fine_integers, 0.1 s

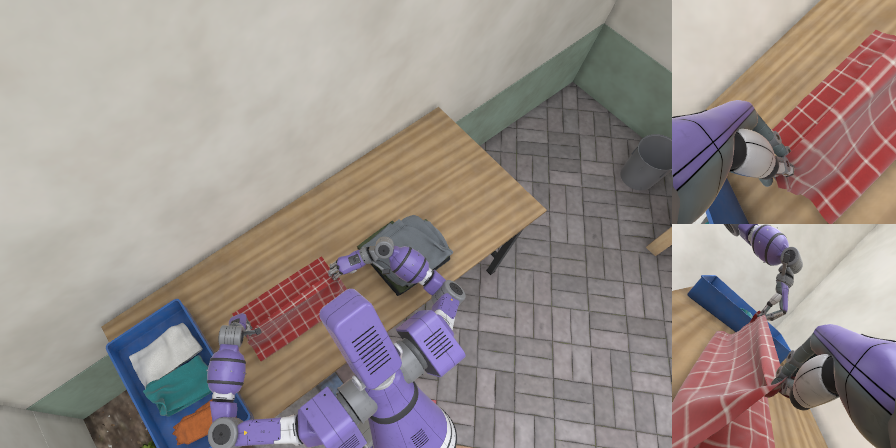R 491 -139 157, 28 47 -84, 17 84 52, 0, tips 14 58 117, 23 55 126, 5 60 128, -13 48 122. L 508 242 158, -26 0 -97, -92 30 25, 0, tips 15 -48 124, 22 -54 127, 3 -46 125, -13 -47 122. Base. Camera -80 186 1983, 37 -22 -90, -60 -80 -5
49097,-13925,15657,3478,27933,7649,0,1356,5798,11703,2315,5512,12556,540,5953,12804,-1254,4841,12178,50845,24197,15819,17279,-23545,-2243,0,1528,-4759,12423,2226,-5400,12675,315,-4562,12505,-1290,-4707,12176,0,0,0

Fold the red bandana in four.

51489,-14065,14635,3016,28046,7206,0,1942,7680,10504,1951,3230,11364,462,4289,11913,-1253,4925,12176,53458,24101,14715,17562,-23470,-2250,0,2107,-8731,10096,1805,-2402,11219,566,-3491,11860,-1290,-4701,12177,-2,-1,0
